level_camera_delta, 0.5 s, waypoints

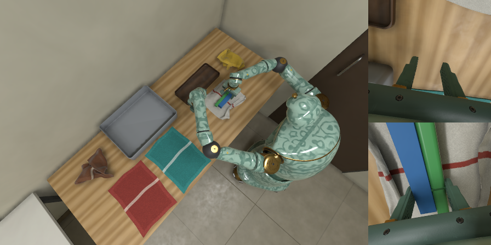R 283 1147 603, 0 100 0, -74 0 67, 51. L 52 1077 450, -1 100 -2, 72 -1 -70, 41. Base. Camera 1180, -2 94 33, 100 2 0

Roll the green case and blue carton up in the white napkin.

R496500504500500500498 L500500500500499501500 B500500500
